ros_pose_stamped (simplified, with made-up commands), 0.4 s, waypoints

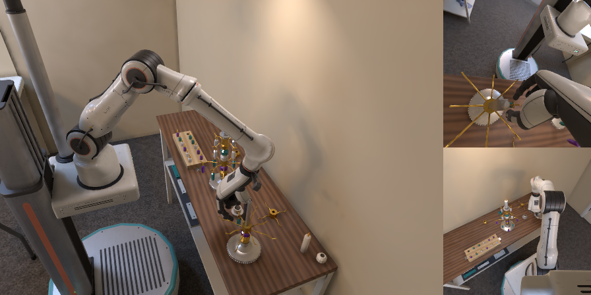R 508 -321 103, 27 -19 -94, -82 47 -33, 12, tips 30 45 177, 30 101 178, 8 57 91, -14 54 84, -30 54 77. Base. Camera 170 -952 945, 30 74 -60, 93 -36 3
pose: {position: {x: 0.5082, y: -0.3210, z: 0.1028}, orientation: {x: -0.492, y: 0.854, z: -0.153, w: 0.071}}
gripper: {position: 0.0123}
thumb: {thumb_x: 0.0296, thumb_y: 0.0453, thumb_z: 0.1769}
index: {index_x: 0.0298, index_y: 0.1008, index_z: 0.1777}
middle: {middle_x: 0.0080, middle_y: 0.0571, middle_z: 0.0909}
ring: {ring_x: -0.0139, ring_y: 0.0537, ring_z: 0.0839}
little: {little_x: -0.0301, little_y: 0.0538, little_z: 0.0771}
base: {forward: 0.0000, left: 0.0000, turn_left: 0.000}

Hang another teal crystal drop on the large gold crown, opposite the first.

pose: {position: {x: 0.5160, y: -0.3023, z: 0.1076}, orientation: {x: -0.492, y: 0.854, z: -0.153, w: 0.072}}
gripper: {position: 0.0122}
thumb: {thumb_x: 0.0294, thumb_y: 0.0455, thumb_z: 0.1769}
index: {index_x: 0.0300, index_y: 0.1013, index_z: 0.1774}
middle: {middle_x: 0.0072, middle_y: 0.0568, middle_z: 0.0912}
ring: {ring_x: -0.0142, ring_y: 0.0537, ring_z: 0.0832}
little: {little_x: -0.0294, little_y: 0.0541, little_z: 0.0778}
base: {forward: -0.0001, left: 0.0000, turn_left: 0.000}
